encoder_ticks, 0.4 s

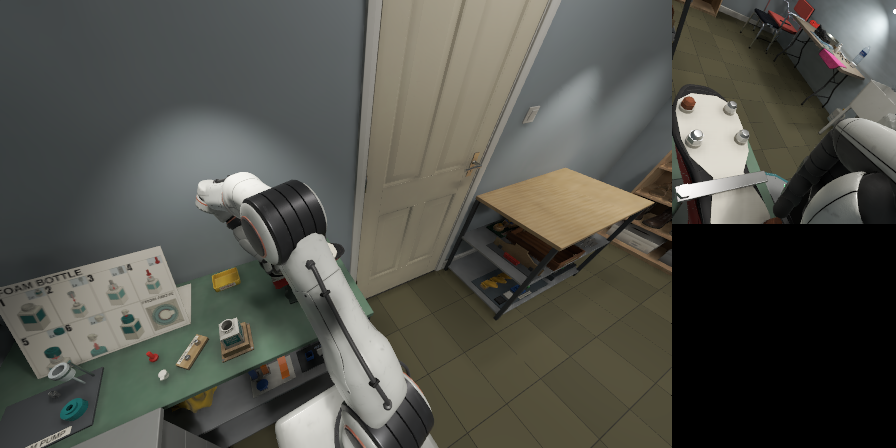R joints -15 34 82 -61 126 113, 557 44 220, -5 -5 -100, -77 -63 7, 9, tips 22 44 176, 22 86 179, 9 62 105, -14 57 94, -30 56 85. Torso joints 559. Base. Camera 17 117 835, 67 -36 -65, -47 -88 0
1882,2438,2982,1355,3485,3337,9,22,44,176,22,86,179,9,62,105,-14,57,94,-30,56,85,559,0,0,2048

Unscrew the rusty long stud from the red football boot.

1912,2471,2938,1387,3539,3388,1,22,50,176,23,82,178,8,62,106,-14,57,94,-30,56,85,559,0,0,2048
